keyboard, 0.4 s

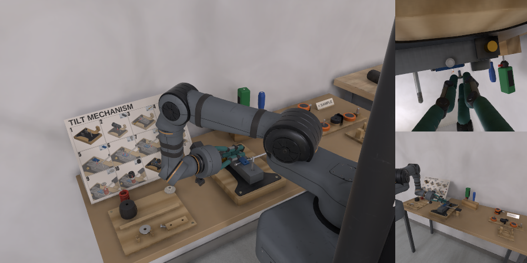R 114 667 948, 74 25 63, -65 52 55, 13. Base. Camera 772, -3 52 85, 100 5 0

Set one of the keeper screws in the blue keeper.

> f8 s1 k1 x5
